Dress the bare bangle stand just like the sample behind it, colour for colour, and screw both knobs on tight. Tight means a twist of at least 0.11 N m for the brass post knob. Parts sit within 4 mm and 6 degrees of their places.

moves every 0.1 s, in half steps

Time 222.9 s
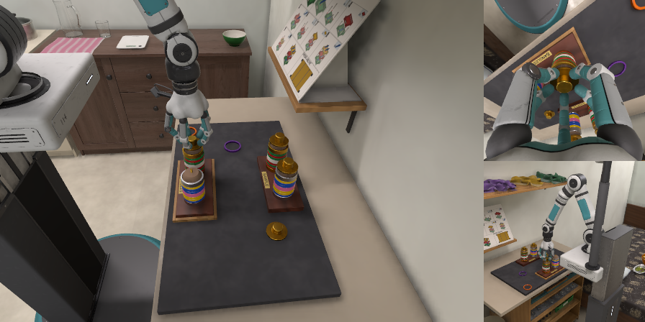C542 R469620404500600500596500527038t500473647i526492646m516522646r484522646l474492646e421468391

R499498498500398500500
R499498498500398500500
R498498497500396500500
R498498497500396500500
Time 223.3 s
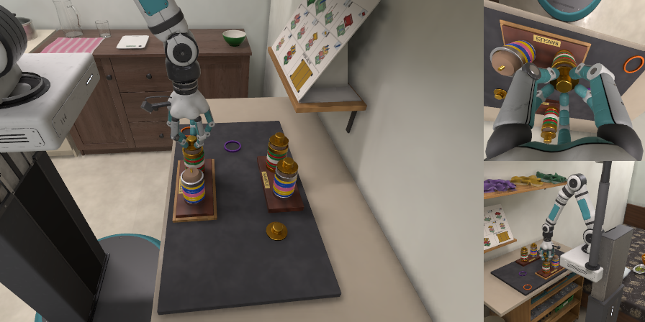C542 R469620404500600500549500587038t500473647i526492646m516522646r484522646l474492646e421468391

R499500498500398500500
R499500498500398500500
R499498498500398500500
R498498497500398500500
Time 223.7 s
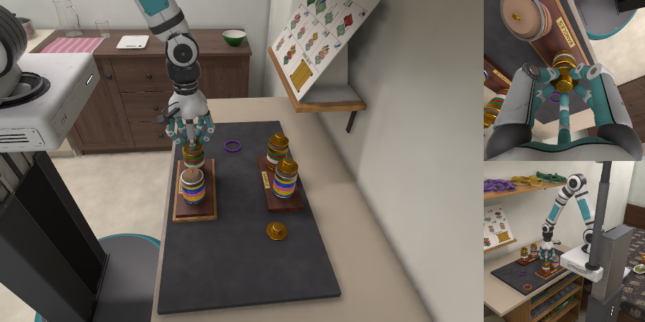C542 R469620404500600500473500596038t500473647i526492646m516522646r484522646l474492646e421468391

R498498497500396500500
R498498497499396498500t500503500i497501500m498498500r502498500l503501500
R499498498499398498500t500503499i497501499m498497499r502498499l504501499
R497498499500398500500t500507497i491503496m495492496r505493496l509503496
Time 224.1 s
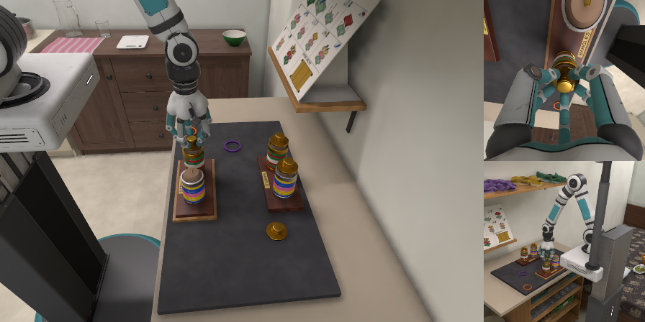C542 R469620404500600500413500549033t500475646i524493646m514520646r486520646l477493646e421468391

R497498499500398500500t500501500i499500500m499499500r501499500l501500500
R498498497500412500500t500503501i498500501m499498501r501498501l502501501
R498498497500438500500i504498502
R499498498500464500500t500503501m499498501r501498501l503501501
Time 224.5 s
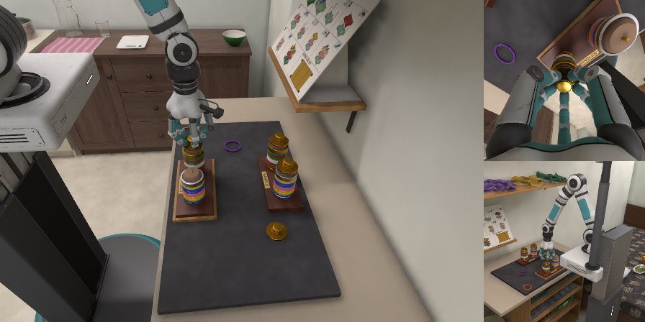C542 R469620404500600500400500493027t500479647i522492646m513518646r487518646l479494646e421468391

Rt500505500m498497500r502497500l504501500
Rt500505500m497496500r503497500l505501500
R498500497500500500500t500500499m500501500r503496500l505501500
Rt500504498i497501499m497497498r502497498l504501498
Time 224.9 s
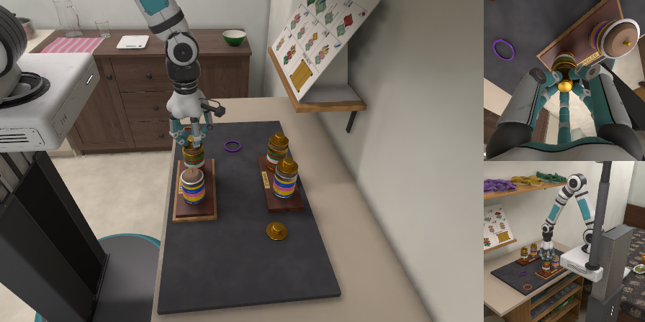C542 R469620404500600500401500490024t500480647i524492646m512517647r489516647l482494648e421468391

R498500497500514500500t500509496i490504496m493491494r506492495l510503494
R498500497500542500500t500514493i484506492m490485490r509487491l516505490
R498500497502568499500t500514492i485505492m489484489r510486490l517506489
R498498497502588499500t500512494i491503495m490487492r508488492l514504492
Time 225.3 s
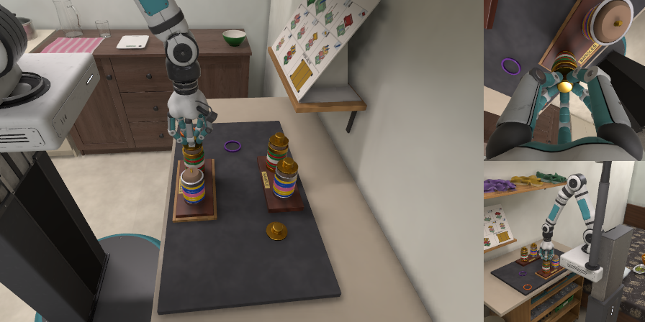C542 R469620404501600500404500528021t500482646i519494644m512516646r490515646l483495646e421468391

R498498497500600500500t500512494i491503495m490487492l515504492
R498498497500604500500t500513493i489504494m489486490r509486491l516505490
R496498498500602500500
R496498498500602500500
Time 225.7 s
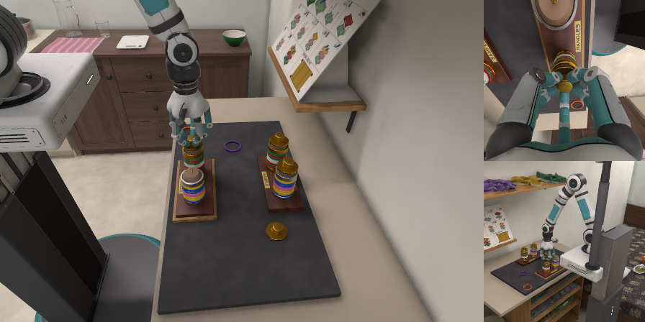C542 R469620404500600500451501587021t500482647i519494644m512516646r490515646l483495646e421468391

R496498498500604500500
R496498498500604500500
R496498498502602499500
R496498498502602499500
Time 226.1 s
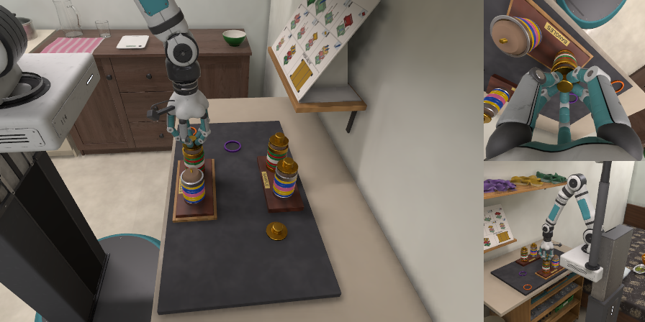C542 R469620404501600500528500596021t500482647i519494644m512516646r490515646l483495646e421468391

R497498499501602502500
R497498499501602502500
R497498499502604499500
R497498499502604499500
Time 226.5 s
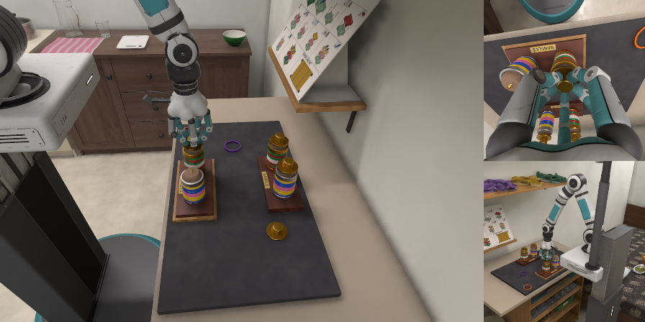C542 R469620403500600500588500548021t500482647i519494644m512516646r489515646l483495646e421468391

R498498501500602500500
R498498501500602500500
R498498501502604499500
R498498501502604499500
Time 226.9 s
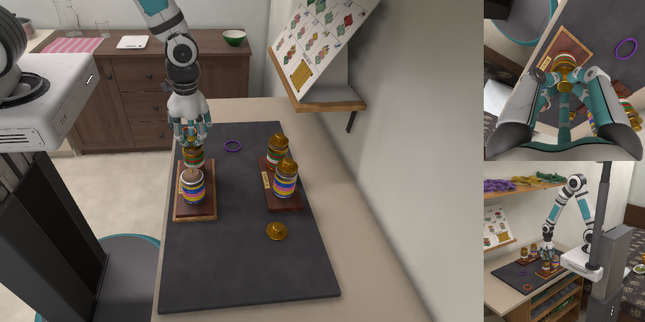C542 R469620404500600500596500472021t500482646i519494644m512516646r489515646l483495646e421468391

R500498500500602500500
R500498500500602500500
R500498500501604497500m488486491r508486491l517504491
R500498500501604497500
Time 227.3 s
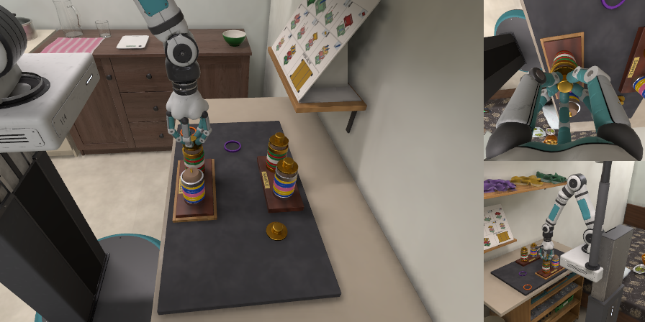C542 R469620404500600500547500412021t500482646i519494644m511516646r489515646l483495646e421468391

R500498500502602499500
R500498500500602500500
R501498497500604500500
R501498497502604499500
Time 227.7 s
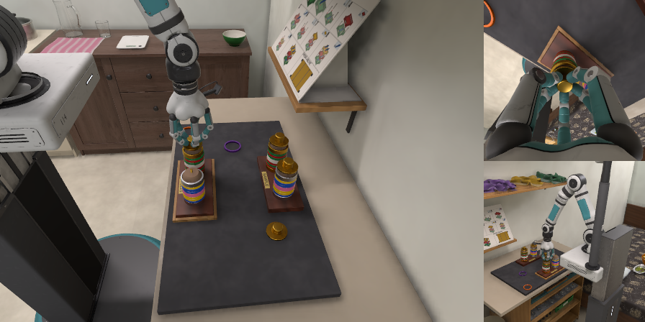C542 R469620404500600500471500404021t500482647i519494644m511516646r489514646l483494646e421468391

R499498498502602499500i490503495m489486490l517506490
R499498498500602500500
R499498498500588500500t500507497i495501498m494493496r505493496l509503496
R499498498500562500500t500501500i500501500m499500500r500499500l500499500
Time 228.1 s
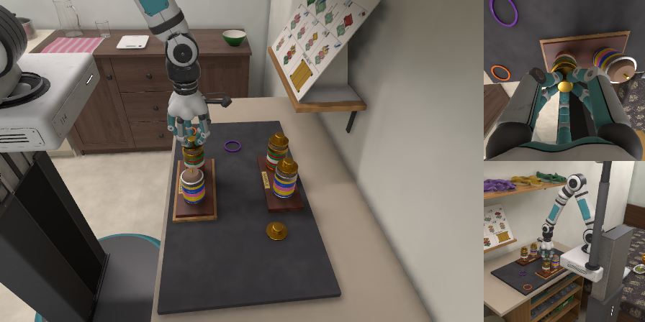C542 R469620404500600500416500445022t500481647i519494645m512516647r489515646l483495647e421468391

R498498497500536500500t500499500i501500500m500501500r499500500
R498498497r499500500l499499500
R498498497500504500500t500499499i501500499m500500499r500500499
Rt500499499m500501499r499501499l499500499
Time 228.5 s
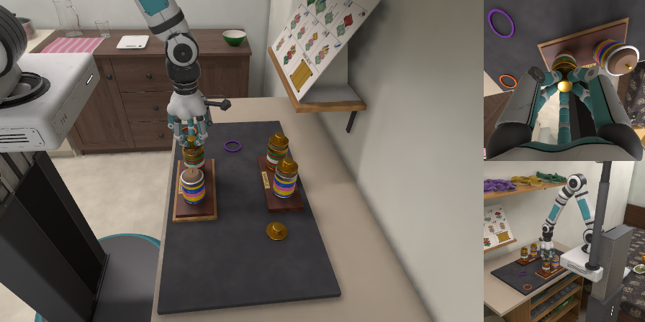C542 R469620404500600500411500455025t500479647i520494644m512517647r488516646l481494647e421468391

Rt500495499i505498500m503504499r497504499l495498499
Rt500493499i507497501m504505500r496506500l492497499
R499498498499482498500t500495500i507498502r497505501l493498500
R499498498499454498500m502502501l496499501
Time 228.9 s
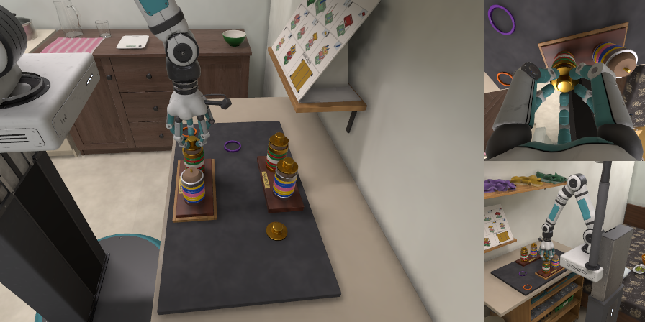C542 R469620404500600499416500446037t500473646i527491645m516522646r484521646l474491646e421468391

R499500498500428500500i501500502
R498500497501410502500
R498498497500402500500i498500500l501500500
R498498497500398500500
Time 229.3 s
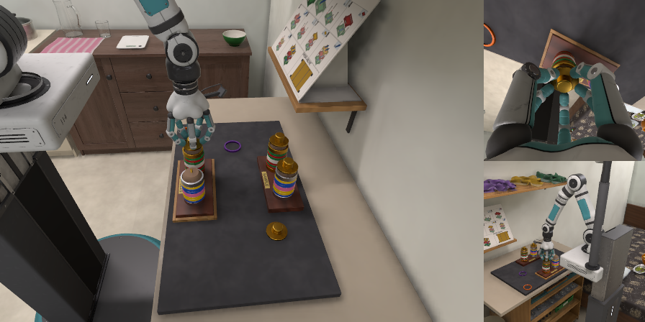C542 R469620404500600500470500405038t500473646i527491647m516522647r484522647l474491647e421468391

R497498499500396500500
R499498498500398500500
R499498498500398500500
R498498497500398500500
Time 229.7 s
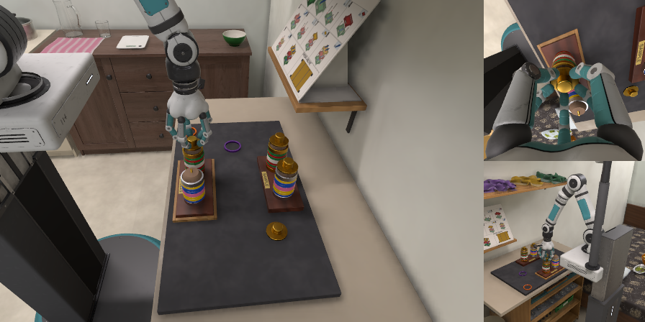C542 R469620404500600500546499411038t500473646i526491646m516522647r484522647l474491647e421468391

R498498497500398500500
R498498497500396500500
R499498498500396500500
R499500498500398500500
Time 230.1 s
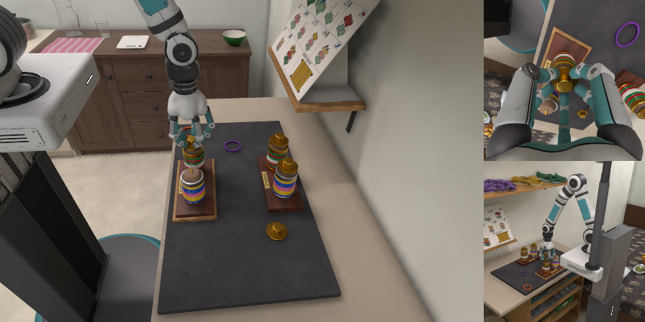C542 R469620404501600500596499470038t500473646i526491646m516522647r484522647l474491647e421468391

R499500498500398500500
R499498498500398500500
R498498497498398501500
R498498497498396501500
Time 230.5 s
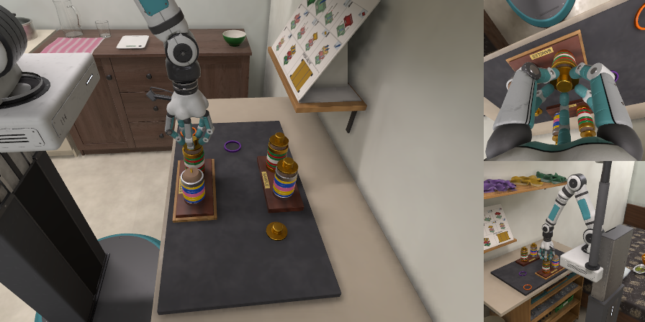C542 R469620404500600500588500547038t500473646i526491646m516522647r484522647l474491647e421468391

R499498498500396500500
R499498498500398500500
R496498498500398500500
R496498498500398500500
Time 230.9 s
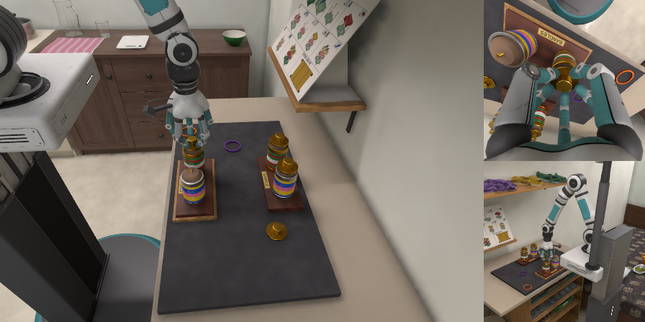C542 R469620404500600500529500596038t500473646i526491646m516522647r484522647l474491647e421468391

R499498498500398500500
R499500498500396500500
R499500498500396500500
R498498497500398500500i501500500
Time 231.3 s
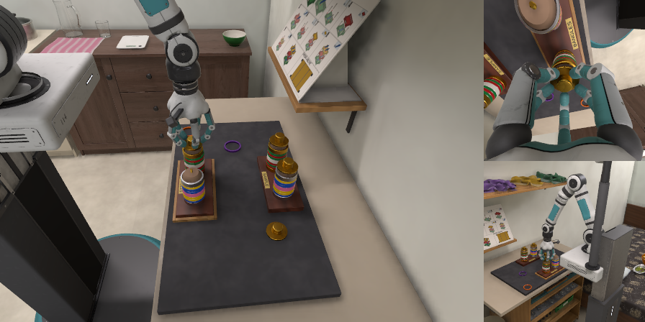C542 R469620404500600500453500588038t500473646i526491646m516522647r484522647l474491647e421468391

R498498497500398500500t500503500i497501500m498497500r502498500l503501500
R498498497500398500500t500502499i497501499m498497498r502497498l504502498
R499498498500398500500t500506498i491503497m494492496r506492496l510504496
R499498498500398500500t500501500i499501500m499499500r501499500l501501500
